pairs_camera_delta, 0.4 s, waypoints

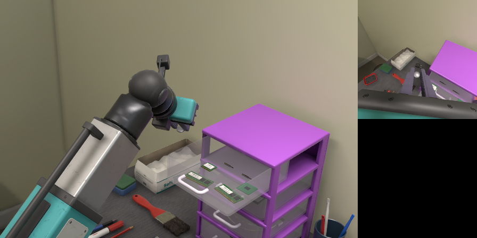R 4 12 1171, 23 26 94, 94 18 -28, 19. Camera 926, 4 -88 -47

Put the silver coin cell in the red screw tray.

position x=-93 y=+25 z=+130 rotation rx=+1.7 ry=-9.8 rz=-5.0 grip=-2
